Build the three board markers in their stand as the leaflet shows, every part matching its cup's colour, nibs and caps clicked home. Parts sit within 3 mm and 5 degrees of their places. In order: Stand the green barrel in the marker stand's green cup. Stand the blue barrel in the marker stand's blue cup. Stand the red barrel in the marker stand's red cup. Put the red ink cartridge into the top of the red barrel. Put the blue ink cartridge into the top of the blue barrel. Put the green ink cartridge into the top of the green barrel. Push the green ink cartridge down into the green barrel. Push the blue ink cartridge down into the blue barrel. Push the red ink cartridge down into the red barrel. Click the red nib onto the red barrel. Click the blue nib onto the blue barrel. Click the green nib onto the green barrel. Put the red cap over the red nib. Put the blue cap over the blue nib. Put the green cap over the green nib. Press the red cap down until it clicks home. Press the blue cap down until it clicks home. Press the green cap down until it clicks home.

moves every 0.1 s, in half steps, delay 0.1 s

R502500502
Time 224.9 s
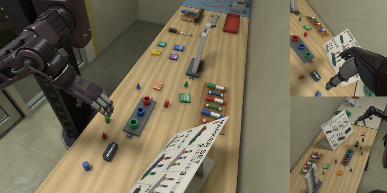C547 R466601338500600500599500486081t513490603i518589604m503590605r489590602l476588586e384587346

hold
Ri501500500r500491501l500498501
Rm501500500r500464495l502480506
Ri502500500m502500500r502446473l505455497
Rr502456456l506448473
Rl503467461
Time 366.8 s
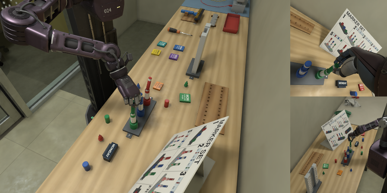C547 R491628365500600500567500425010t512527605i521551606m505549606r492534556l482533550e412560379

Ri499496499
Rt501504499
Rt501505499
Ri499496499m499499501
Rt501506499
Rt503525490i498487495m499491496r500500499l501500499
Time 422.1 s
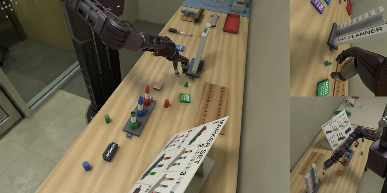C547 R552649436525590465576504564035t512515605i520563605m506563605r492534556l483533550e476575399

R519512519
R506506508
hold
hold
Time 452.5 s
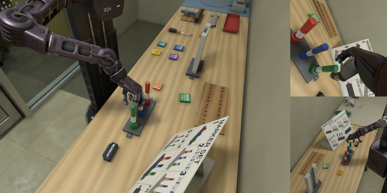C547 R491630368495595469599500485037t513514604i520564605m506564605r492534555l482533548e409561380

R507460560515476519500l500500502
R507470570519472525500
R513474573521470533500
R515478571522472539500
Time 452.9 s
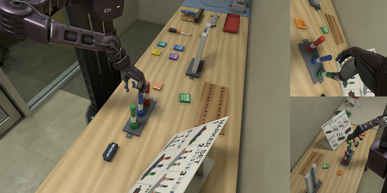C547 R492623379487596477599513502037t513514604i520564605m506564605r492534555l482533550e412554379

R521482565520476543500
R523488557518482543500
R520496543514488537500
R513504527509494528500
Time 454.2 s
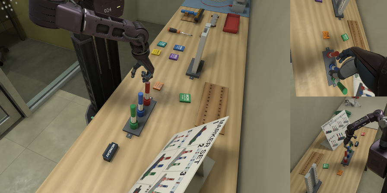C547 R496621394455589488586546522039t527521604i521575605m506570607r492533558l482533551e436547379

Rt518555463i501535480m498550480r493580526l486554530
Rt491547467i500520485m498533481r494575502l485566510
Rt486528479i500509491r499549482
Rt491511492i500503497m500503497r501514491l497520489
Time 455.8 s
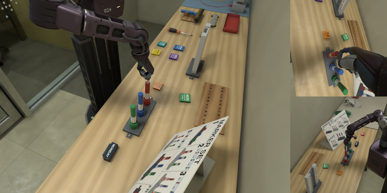C547 R496622394455589488586546522000t528566579i524593602m505534554r492532550l481532546e436547379

R494532502
R492528502
R488532499
R488534497
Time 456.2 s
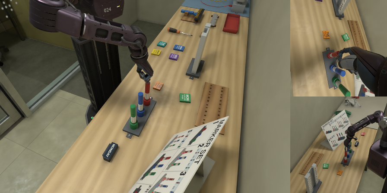C547 R496625394458590488587543522000t528565580i524592602m505534554r492532550l481532546e435550378

R492528496
R496518498e514496501
R500500498
R502474498
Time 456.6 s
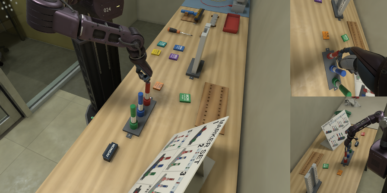C547 R495625394460591489588542523000t528565580i524594601m505534554r492532550l481532546e434550378

R495456482496504508500
R480448457496512502500i500499500
R465470435498520500500
R459504428500524502500
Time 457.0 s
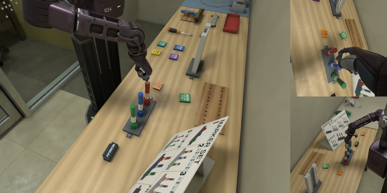C547 R493618388457589490588545518000t528565580i524592602m505534554r492532550l481532546e432546378

R467532439500522504500e474516497
R482546465500514504500e494516498
R491544488
R494536500
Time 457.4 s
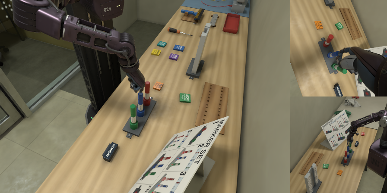C547 R487624378454589496588546507000t528565580i524592602m505534554r492532550l481532546e426548378

R488530503
R488532501i500503500
hold
R492524498i501503500
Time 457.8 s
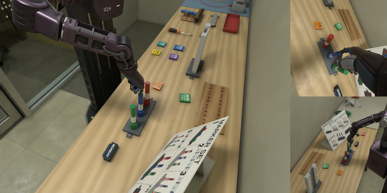C547 R487625379459591496591542507000t528565580i523591603m505534554r492532550l481532546e424550378

R496510500
R502486500i501501499
R500466490497502512500i501499500
R491446470496508510500i501501499
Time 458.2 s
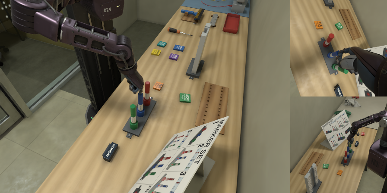C547 R487624378456590496590544507000t528565580i524592602m505534554r492532550l481532546e424550378

R474458449496516506500i500501499
R461490430498524502500e472500501
R463524432500524500500e478510501
R476542453502518500500
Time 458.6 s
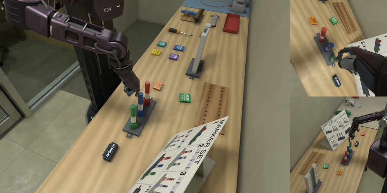C547 R482619368453588500588547496000t528565580i524593601m505534554r492532550l481532546e421547378

R489546480
R494540498
R492530502i500499501
R486532505500500502500i500499501
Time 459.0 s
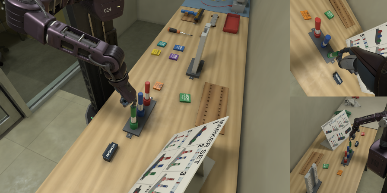C547 R480625363455589503589545492000t528565580i524592602m505534554r492532550l481532546e420551378

R488532501
R492528500i501501500
R496514500
R500496500i501502500
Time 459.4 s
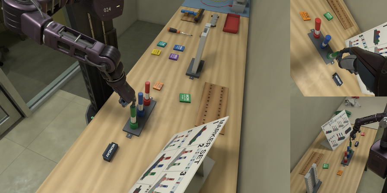C547 R479626363459591503591541491000t528565580i524591602m505534554r492532550l481532546e418552378

R496472500i501501500
R486446503
R464428508
R440428513i500499500e435468515
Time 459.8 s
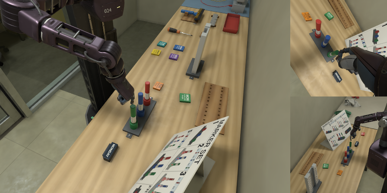C547 R478619363455589504589545492000t528565580i525593602m505534554r492532550l481532546e417550378

R432438511i499499500
R442456509
R464474506
hold
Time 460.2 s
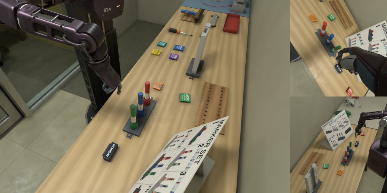C547 R466609364455589503589546492000t528565580i524592602m505534554r492532550l481532546e404545381

R498496502
hold
hold
hold
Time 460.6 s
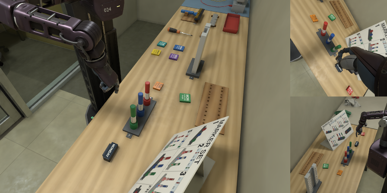C547 R465608364454589504588546492000t528565580i524592602m505534554r492532550l481532546e402545382

hold
hold
hold
hold
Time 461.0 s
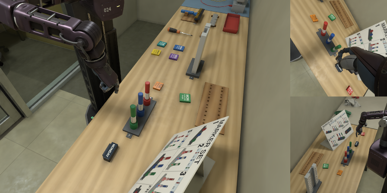C547 R465608364454589504588546492000t528565580i524592602m505534554r492532550l481532546e402545382

hold
hold
hold
hold
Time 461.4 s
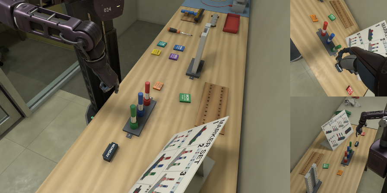C547 R465608364454589504588546492000t528565580i524592602m505534554r492532550l481532546e402545382

done
